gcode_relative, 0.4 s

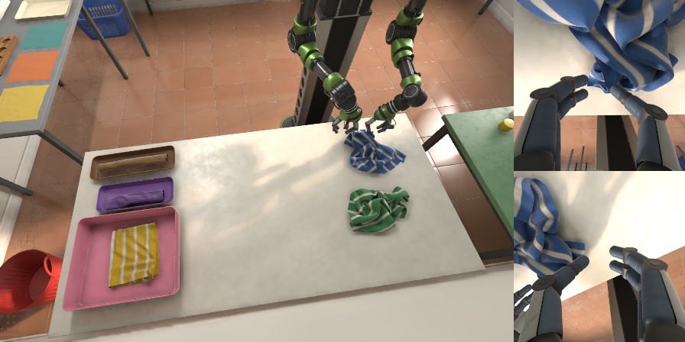R 399 -85 107, 0 0 -100, -45 -89 0, 29, tips 0 -24 146, 12 23 147, -12 22 146. L 390 92 67, 0 0 -100, -12 -99 0, 32, tips 0 25 146, 12 -24 147, -12 -24 147. Base. Camera 1014 -570 1057, -44 5 -90, 15 99 -1

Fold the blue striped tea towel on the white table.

T1 G91 G1 X0.0 Y0.0 Z0.0 A0.0 B0.0 C0.0 S28.3
T2 G91 G1 X1.4 Y-11.1 Z-9.9 A0.0 B0.0 C0.0 S28.0
T2 M100 (thumb) 0.0 -0.5 0.0
T2 M100 (index) 0.0 0.4 0.0
T2 M100 (middle) 0.0 0.5 0.0
